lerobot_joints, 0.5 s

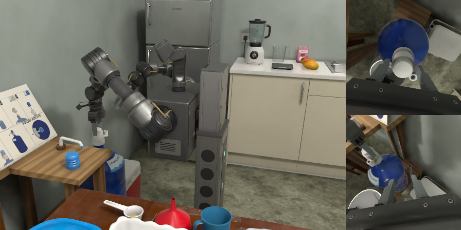R joints 107 67 -94 126 -51 7 -79, 506 -250 852, 40 58 -71, 83 -56 0, 41. L joints 131 -9 -131 96 -38 36 -154, 493 -11 798, 0 0 -100, 16 -99 0, 67. Torso joints 486. Base. Camera -359 1429 1458, 28 -90 -33, -96 -29 1
{"right_j1.pos": 107.5, "right_j2.pos": 66.5, "right_j3.pos": -93.9, "right_j4.pos": 125.8, "right_j5.pos": -50.6, "right_j6.pos": 7.1, "right_j7.pos": -79.2, "right_grip.pos": 37, "left_j1.pos": 130.9, "left_j2.pos": -9.0, "left_j3.pos": -131.3, "left_j4.pos": 95.6, "left_j5.pos": -37.9, "left_j6.pos": 36.0, "left_j7.pos": -154.1, "left_grip.pos": 61, "t1.pos": 485.8, "forward.pos": 0.0, "left.pos": 0.0, "turn_left.pos": 0.0}

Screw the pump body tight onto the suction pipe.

{"right_j1.pos": 107.5, "right_j2.pos": 66.5, "right_j3.pos": -93.9, "right_j4.pos": 125.8, "right_j5.pos": -50.6, "right_j6.pos": 7.1, "right_j7.pos": -79.2, "right_grip.pos": 37, "left_j1.pos": 128.4, "left_j2.pos": -7.3, "left_j3.pos": -126.8, "left_j4.pos": 94.8, "left_j5.pos": -44.7, "left_j6.pos": 34.7, "left_j7.pos": -128.4, "left_grip.pos": 61, "t1.pos": 485.9, "forward.pos": 0.0, "left.pos": 0.0, "turn_left.pos": 0.0}
